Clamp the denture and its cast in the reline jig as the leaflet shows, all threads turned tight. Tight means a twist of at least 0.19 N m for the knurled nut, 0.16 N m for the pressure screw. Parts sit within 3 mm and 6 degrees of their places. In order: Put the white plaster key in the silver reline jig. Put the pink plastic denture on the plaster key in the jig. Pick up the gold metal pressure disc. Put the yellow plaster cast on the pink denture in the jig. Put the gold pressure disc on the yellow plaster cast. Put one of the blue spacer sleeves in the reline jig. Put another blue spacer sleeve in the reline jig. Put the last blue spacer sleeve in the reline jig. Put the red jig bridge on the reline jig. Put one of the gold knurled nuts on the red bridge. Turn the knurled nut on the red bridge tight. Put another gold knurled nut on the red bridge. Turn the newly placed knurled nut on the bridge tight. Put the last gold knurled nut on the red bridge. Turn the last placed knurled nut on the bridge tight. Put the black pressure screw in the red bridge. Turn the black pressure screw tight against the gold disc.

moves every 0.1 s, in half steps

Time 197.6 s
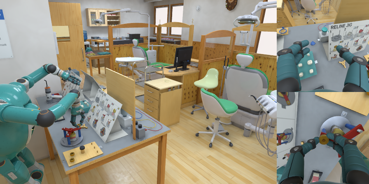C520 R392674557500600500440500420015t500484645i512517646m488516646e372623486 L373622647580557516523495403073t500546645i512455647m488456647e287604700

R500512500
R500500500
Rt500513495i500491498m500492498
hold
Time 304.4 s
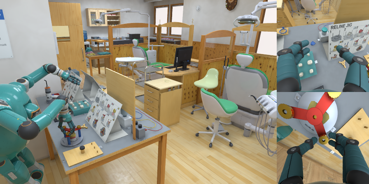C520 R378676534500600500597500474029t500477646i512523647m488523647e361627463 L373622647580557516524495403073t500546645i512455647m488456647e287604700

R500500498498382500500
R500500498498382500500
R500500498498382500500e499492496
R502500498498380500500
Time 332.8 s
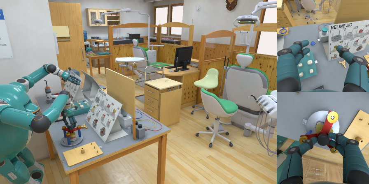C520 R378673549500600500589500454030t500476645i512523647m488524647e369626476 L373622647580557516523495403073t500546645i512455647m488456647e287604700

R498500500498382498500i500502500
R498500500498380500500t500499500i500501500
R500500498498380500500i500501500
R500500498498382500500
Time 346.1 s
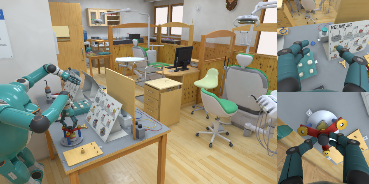C520 R377674549500600500600500501032t500475645i512524646m488525647e368626476 L373622647580557516523495403073t500546645i512455647m488456647e287604700

R500500500498386498500i500501500
R500500498498386500500
R498500498498386500500
R500500498498386500500
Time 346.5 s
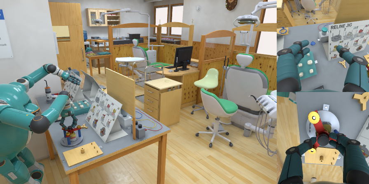C520 R377674549500600501565500576033t500474645i512525646m488525647e368626476 L373622647580557516523495403073t500546645i512455647m488456647e287604700

R500500500498386500500
R500500500498386500500
R500500498498386498500
R502500498498386498500
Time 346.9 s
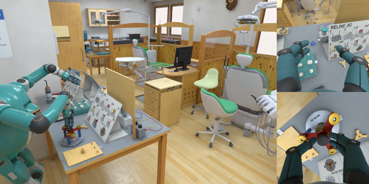C520 R377674549500600501496499600033t500474645i512525646m488525647e368627476 L373622647580557516523495403073t500546645i512455647m488456647e287604700

R502502500498386500500
R500502500498386500500
R500500500498386500500e500492500
R502500500498386498500
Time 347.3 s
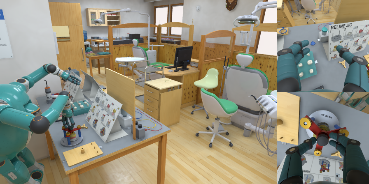C520 R377674549499600500416499554033t500474645i512525646m488525647e368626476 L373622647580557516524495403073t500546645i512455647m488456647e287604700

R502500500498386498500
R500500500498386500500
R502498502498386500500
R502500502498394498500
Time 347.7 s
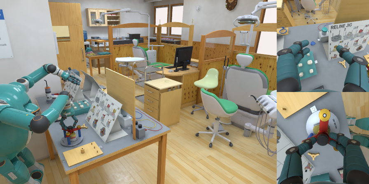C520 R378674549499600500404499473033t500474645i512525646m488525647e368626476 L373622647580557516524495403073t500546645i512455647m488456647e287604700

R500500500498432498500
hold
R500500500500496500500
hold
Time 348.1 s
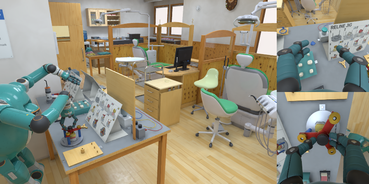C520 R378674549500600499416500445033t500474645i512525646m488525647e368626476 L373622647580557516523495403073t500546645i512455647m488456647e287604700

hold
R500500500500504500500t500504500i500496500m500496500
R500500500500506500500t500512500i500489500m500488500
R500500500500510500500i500489500m500488500
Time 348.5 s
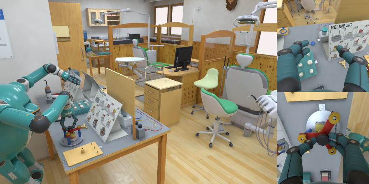C520 R378674549500600500415500447027t500477646i512522646m488521647e368626476 L373622647580557516523495403073t500546645i512455647m488456647e287604700

R500500500500520500500t500501500i500501500m500500499
R498502498502554500500t500504497i500500499m500498498
R498502498502586502500t500510495i500496497m500494496
R500500498502600502500t500513495i500493497m500492497
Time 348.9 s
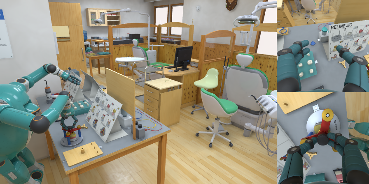C520 R378674549500600500402500482024t500478646i512519646m488519646e368626476 L373622647580557516524495403073t500546645i512455647m488456647e287604700

R498500498502604500500t500514495i500491497m500491497e500494500
R498500498502604500500i500492498
R498498498502604502500
R496498499502604502500
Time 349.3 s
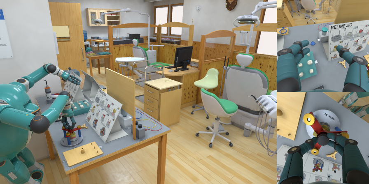C520 R378674549500600500417500556023t500479645i512519646m488519646e368626476 L373622647580557516523495403073t500546645i512455647m488456647e287604700

R496500501500604500500
R496498501500604500500
R496498501502604502500
R496500501504602501500e499496496
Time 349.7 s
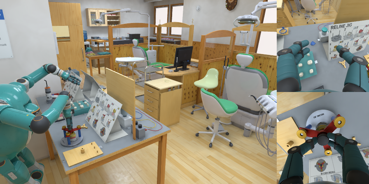C520 R378674549500600500481500598022t500479645i512519646m488519646e368627476 L373622647580557516524495403073t500546645i512455647m488456647e287604700

R496498501502602500500
R496498503502604500500
R498498502502604500500
R498498502502604502500
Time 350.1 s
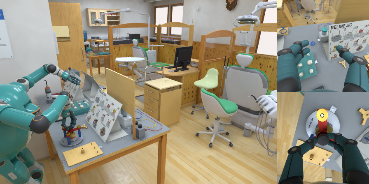C520 R378674549500600500555500584022t500479645i512519646m488519646e368626476 L373622647580557516523495403073t500546645i512455647m488456647e287604700

R498498502502604500500
R498498502502604500500
R498498502502604500500e500494500
R500498502504604499500
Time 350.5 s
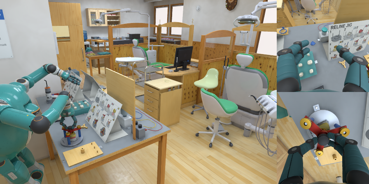C520 R378674549500600500598500522022t500480645i512519646m488520646e368626476 L373622647580557516524495403073t500546645i512455647m488456647e287604700

R500498502502604500500
R500498502502604500500
R502498502502604500500
R502498500502604500500
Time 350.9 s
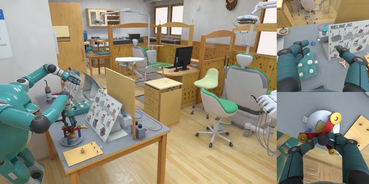C520 R378674549500600500585500447022t500479645i512519646m488519646e368627476 L373622647580557516524495403073t500546645i512455647m488456647e287604700

R502498500502604500500
R502498500502604500500e500494500
R502498500502596500500
R502498498502560500500
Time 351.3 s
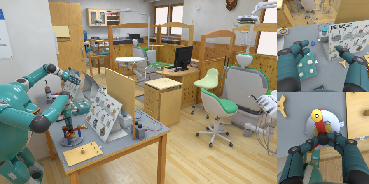C520 R378674549500600500526500403022t500479645i512519646m488519646e368626476 L373622647580557516523495403073t500546645i512455647m488456647e287604700

R500498498500522500500
hold
hold
R500498500500498500500t500509497i500493498m500493498
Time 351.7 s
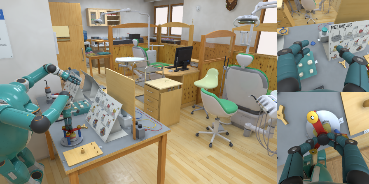C520 R378674549500600500516500401022t500479645i512519646m488519646e368627476 L373622647580557516524495403073t500546645i512455647m488456647e287604700

R500498500500490500500t500503499i500498499m500498499
R500498500500450500500t500499500i500501500m500501500
R500498500498410500500t500498500i500502500m500502500
R498500500498392500500t500497500i500503500m500503500
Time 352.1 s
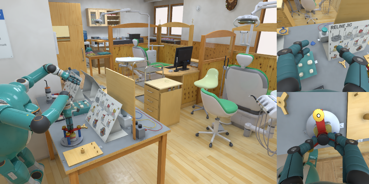C520 R378674549500600500549500413026t500477645i512520646m488521646e368627476 L373622647580557516523495403073t500546645i512455647m488456647e287604700

R498500500498388500500t500497500i500503500m500503500
R498500500498388500500t500498500
R498500500498388500500i500502500m500502500
R498500500498388500500i500502500
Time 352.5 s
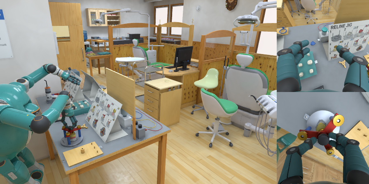C520 R378674549500600500595500468031t500475645i512523647m488523646e368627476 L373622647580557516523495403073t500546645i512455647m488456647e287604700

R498500500498388500500t500499500m500501500
R498500498498386500500
R500500498498388500500e499494496
R500500498500388500500
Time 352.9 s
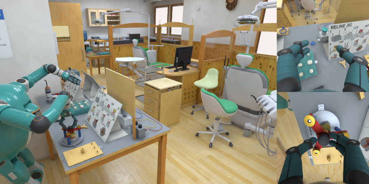C520 R377674549500600500581500558033t500474645i512525647m488524646e368626476 L373622647580557516523495403073t500546645i512455647m488456647e287604700

R500500500498388500500
R500500500498388498500
R500500500498388498500
R500500498498388500500
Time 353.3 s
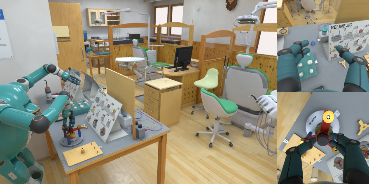C520 R377674549500600500512500599033t500474645i512525647m488524646e368626476 L373622647580557516523495403073t500546645i512455647m488456647e287604700

R502500498498386500500
R502500498498388500500
R502500500498388500500
R500500500498388500500
